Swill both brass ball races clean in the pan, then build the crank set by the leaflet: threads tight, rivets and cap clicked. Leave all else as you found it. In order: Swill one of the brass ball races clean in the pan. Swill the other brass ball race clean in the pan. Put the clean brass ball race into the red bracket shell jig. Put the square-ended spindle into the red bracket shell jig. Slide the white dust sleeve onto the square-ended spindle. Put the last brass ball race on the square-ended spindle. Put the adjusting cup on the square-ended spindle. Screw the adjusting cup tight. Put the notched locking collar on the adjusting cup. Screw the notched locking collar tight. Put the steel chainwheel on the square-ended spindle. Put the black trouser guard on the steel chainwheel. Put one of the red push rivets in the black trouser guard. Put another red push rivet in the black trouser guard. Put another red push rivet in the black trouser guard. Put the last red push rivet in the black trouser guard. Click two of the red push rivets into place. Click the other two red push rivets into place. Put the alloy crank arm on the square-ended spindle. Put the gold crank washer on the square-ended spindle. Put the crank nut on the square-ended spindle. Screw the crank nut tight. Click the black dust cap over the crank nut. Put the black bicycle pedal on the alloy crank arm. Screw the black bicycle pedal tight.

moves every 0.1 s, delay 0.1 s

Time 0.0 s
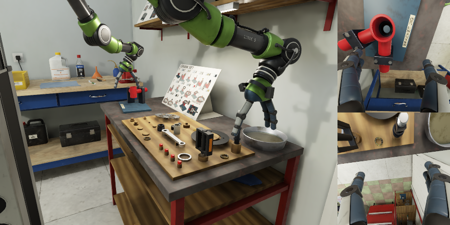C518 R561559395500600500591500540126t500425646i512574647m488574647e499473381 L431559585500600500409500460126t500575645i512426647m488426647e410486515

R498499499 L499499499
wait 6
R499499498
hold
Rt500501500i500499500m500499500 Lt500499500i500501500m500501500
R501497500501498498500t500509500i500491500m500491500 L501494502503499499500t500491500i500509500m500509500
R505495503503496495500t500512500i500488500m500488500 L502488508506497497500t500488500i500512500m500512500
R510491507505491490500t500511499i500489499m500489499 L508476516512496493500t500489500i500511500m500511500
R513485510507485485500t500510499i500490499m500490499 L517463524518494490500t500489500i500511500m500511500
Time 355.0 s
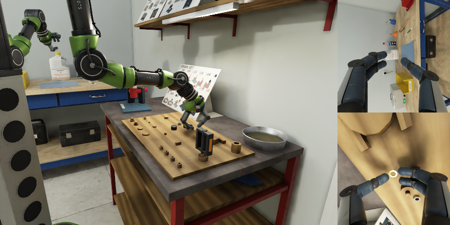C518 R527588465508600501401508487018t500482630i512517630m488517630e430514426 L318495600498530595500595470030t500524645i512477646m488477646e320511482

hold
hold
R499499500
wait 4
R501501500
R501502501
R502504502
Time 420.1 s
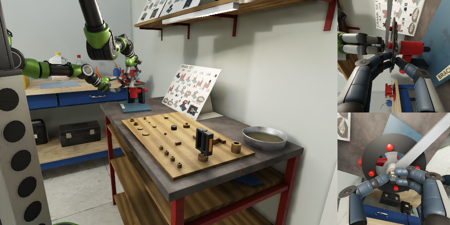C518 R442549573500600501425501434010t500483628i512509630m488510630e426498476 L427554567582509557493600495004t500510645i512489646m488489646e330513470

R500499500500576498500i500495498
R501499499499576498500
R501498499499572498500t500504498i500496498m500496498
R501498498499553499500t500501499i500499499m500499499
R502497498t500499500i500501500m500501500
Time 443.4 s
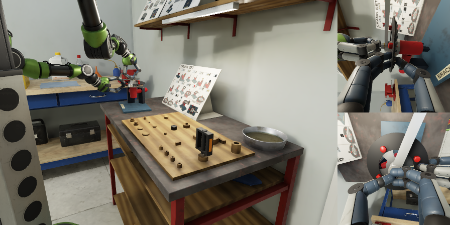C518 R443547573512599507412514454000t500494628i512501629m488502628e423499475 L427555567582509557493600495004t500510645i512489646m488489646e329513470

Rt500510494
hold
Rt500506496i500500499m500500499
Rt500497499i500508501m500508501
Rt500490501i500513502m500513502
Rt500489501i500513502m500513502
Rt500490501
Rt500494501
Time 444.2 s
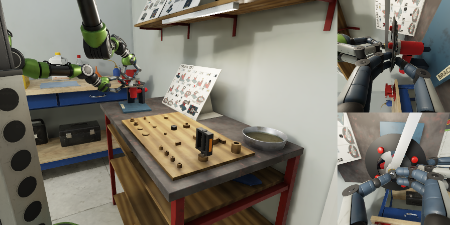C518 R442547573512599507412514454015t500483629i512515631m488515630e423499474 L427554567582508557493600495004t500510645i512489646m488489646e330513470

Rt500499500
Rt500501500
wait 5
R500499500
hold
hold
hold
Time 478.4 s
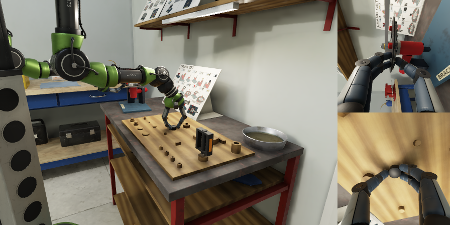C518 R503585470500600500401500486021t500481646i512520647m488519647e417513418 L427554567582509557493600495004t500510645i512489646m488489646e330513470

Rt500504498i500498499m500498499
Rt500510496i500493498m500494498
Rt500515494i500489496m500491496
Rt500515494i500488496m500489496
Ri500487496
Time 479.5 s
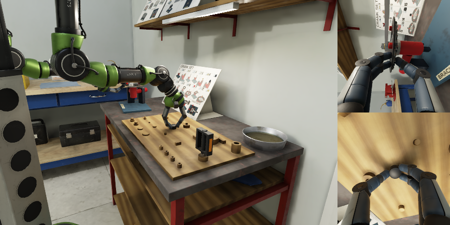C518 R503583471500600500401500486018t500484645i512519647m488518646e417513418 L427554567582509557493600495004t500510645i512489646m488489646e330513470

R490465547499500501500
R487464557
R484465562
R481467564499500501500
R479468564499500502500
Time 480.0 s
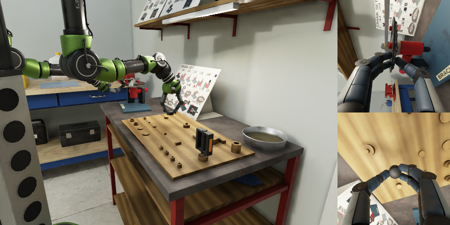C518 R499570491500600499401500486018t500484645i512519647m488518646e426514425 L427554567582509557493600495004t500510645i512489646m488489646e330513470

R476469564
R474470563499499502500
R472470563
R469471561499499502500
R467472561
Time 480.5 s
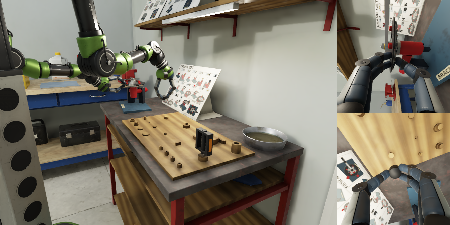C518 R490558517498600497401498485018t500484645i512519647m488518646e434512442 L427554567582509557493600495004t500510645i512489646m488489646e330513470

R464473559499500502500
R462473559
R459474557499500501500t500513496i500487495m500489496
R457475556499500501500
R454476554
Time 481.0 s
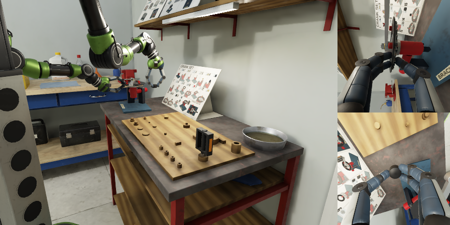C518 R476547542496600496401496485018t500483645i512519646m488518646e436505462 L427554567582509557493600495004t500510645i512489646m488489646e330513470

R453477553499500502500
R451479552
R449481550499499502500
R448484547
R449488543
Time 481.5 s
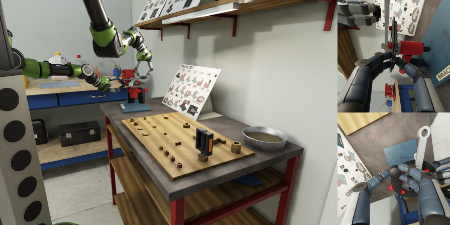C518 R457539564495600494401494485018t500483645i512518646m488518646e431494481 L427554567582509557493600495004t500510645i512489646m488489646e329513470

R458495534500500501500
R470501523
R483504512
hold
hold
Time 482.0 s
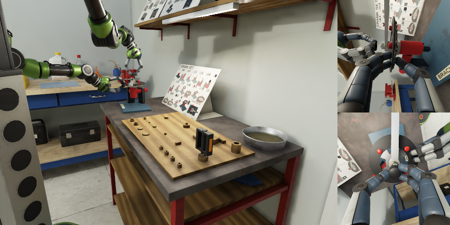C518 R443538576494600493401493485018t500483645i512518646m488518646e427486490 L427554567582509557493600495004t500510645i512489646m488489646e329513470

hold
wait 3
R500499498
hold
hold
hold
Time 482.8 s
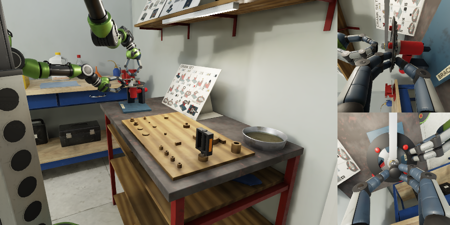C518 R443539576494600493401493485018t500483645i512518646m488518646e427486490 L427554567582509557493600495004t500510645i512489646m488489646e329513470

hold
R500499498
R501500496501500498500
R501501494502500497500
R501501492502500497500
R501502493502500497500
R500503494 Lm500508497
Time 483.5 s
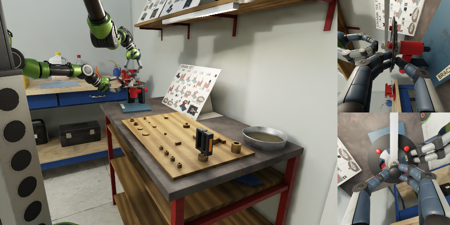C518 R443539575496600495401496485018t500483645i512518646m488518646e426489488 L427554567582509557493600495004t500510645i512489646m488489646e329513470

R500504496501500498500
R500505497501500499500
R500506498
R500506498
R500506498
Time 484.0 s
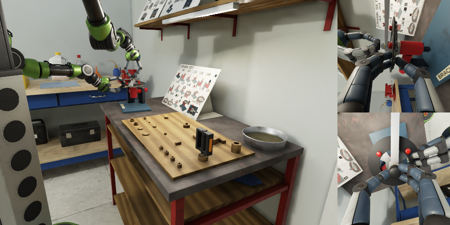C518 R443541574498600496401498485018t500483645i512518646m488518646e426490486 L427554567582509557493600495004t500510645i512489646m488489646e329513470

R500506498
R500506499
R500505499
R500505499
R500505499
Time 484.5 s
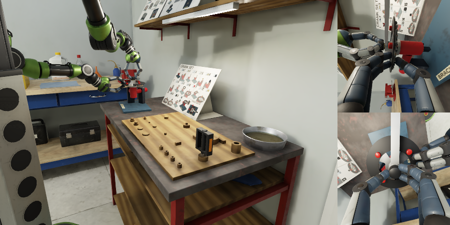C518 R443544574498600496401498485018t500483645i512518646m488518646e426490486 L427554567582509557493600495004t500510645i512489646m488489646e329513470

R500506498
R500507498
R500507498
R500507498 Li500507497
hold
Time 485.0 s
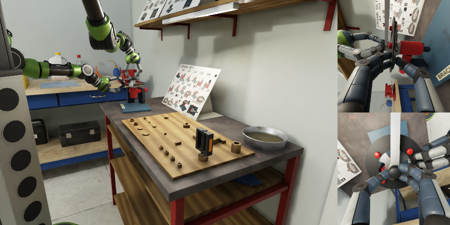C518 R443545574498600497401498485017t500483645i512518646m488517645e426490486 L427554567582508557493600495004t500510645i512489646m488489646e330513470

hold
R500500499500500500500
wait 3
Li500508497
R500499499
hold
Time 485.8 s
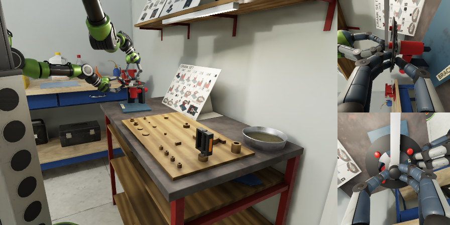C518 R443545574498600497401498485017t500483645i512518646m488518646e426490486 L427554567582508557493600495004t500510645i512489646m488489646e330513470

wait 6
Rt500512495i500489496m500491497
Rt500505498i500495499m500496499
Rt500499500i500501500m500501500
Rt500498500i500502500m500502500
Rt500497500i500503500m500503500
Rt500496500i500503500m500503500
Rt500490500i500509500m500508500
Rm500506500
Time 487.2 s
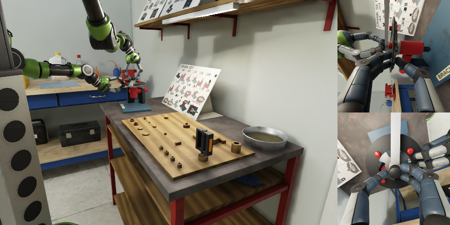C518 R444545574498600497401498485030t500477645i512524646m488523646e426490486 L427554567582509557493600495004t500510645i512489646m488489646e329513470

Ri500504500
hold
Rm500501500
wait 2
R500494497
R501488494
R505481485500502500500
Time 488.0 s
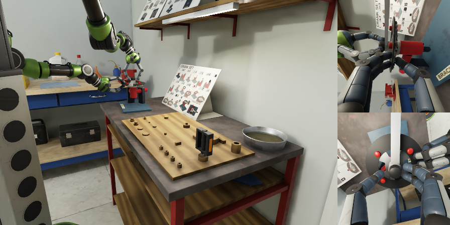C518 R443544574498600497401498485040t500471645i512528646m488527646e426490486 L427554567582509557493600495004t500510645i512489646m488489646e329513470

R511477474500504500500
R520479458500508500500
R527483444500510500500t500495500i500504500m500505500
R531489435500512500500t500487500i500513500m500514500
R533493432500513500500t500480500i500520500m500521500
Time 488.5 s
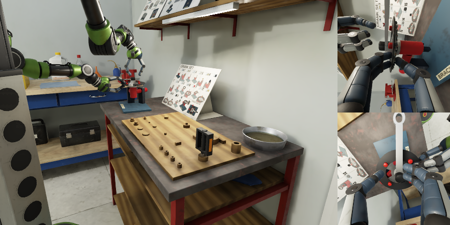C518 R450536560498600498400498493045t500468645i512530646m488530646e429499473 L427554567582508557493600495004t500510645i512489646m488489646e329513470

R533497431499513500500
R533499431499513500500
R533501431499513499500
R533502432500514499500m500501500
R532503432499514499500
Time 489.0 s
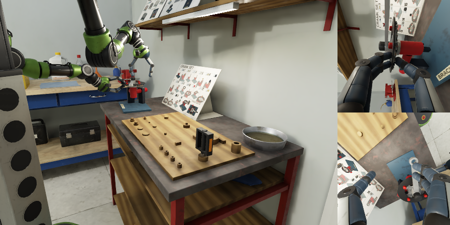C518 R463535533498600498401498511081t500450645i512548646m488549646e431509453 L427554567582508557493600495004t500510645i512489646m488489646e330513470

R532504432499514500500
R532504431499514500500
R533505431500514499500
R532505432500515499500 Lm500509496
R532506432500515499500
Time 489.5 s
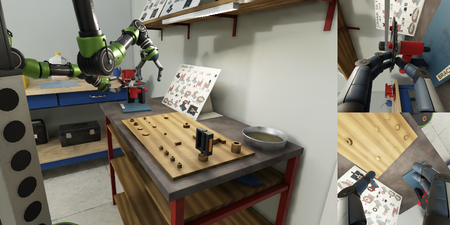C518 R476537505498600499405498531081t500450645i512548646m488549646e430513434 L427554567582508557493600495004t500510645i512489646m488489646e330513470

R532506433499515499500
R532507432499515499500
R532507433499515499500
R532508432500515499500
R532508433500515499500
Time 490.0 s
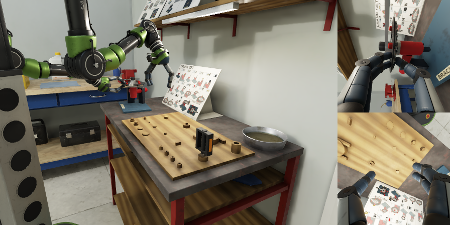C518 R489540478498600500413498550081t500450645i512548646m488549646e424514422 L427554567582509557493600495004t500510645i512489646m488489646e330513470

R532509432499515499500
R532509433499515499500
R532509432499515499500
R532510433499515498500
R532511433499515498500
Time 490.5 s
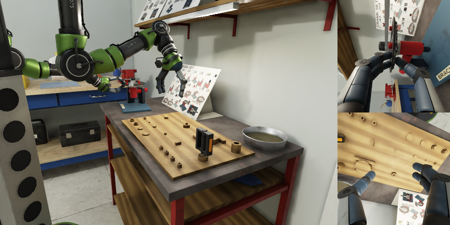C518 R502544450498600501426498567081t500450645i512548646m488549646e419513420 L427554567582509557493600495004t500510645i512489646m488489646e330513470

R532512433499515498500
R532512433499515499500
R533513433499515499500
R533515433499514499500
R532517435499514499500
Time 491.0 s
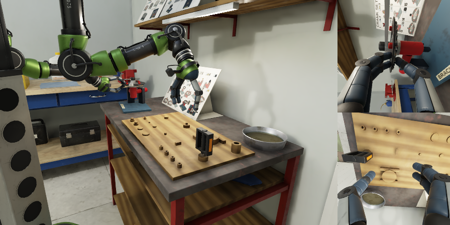C518 R514549423499600501442499581081t500450645i512548646m488549646e423514424 L427554567582509557493600495004t500510645i512489646m488489646e330513470

R529518439499513499500
R524518450499511499500
R517517464499508499500 Lm500508497
R509512479
R504506490
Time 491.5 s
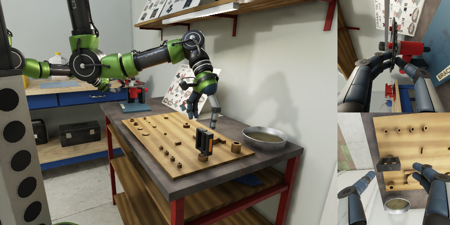C518 R524556402499600501455499589081t500450645i512548646m488549646e432513423 L427554567582509557493600495004t500510645i512489646m488489646e330513470

hold
hold
hold
hold
hold
R499499500
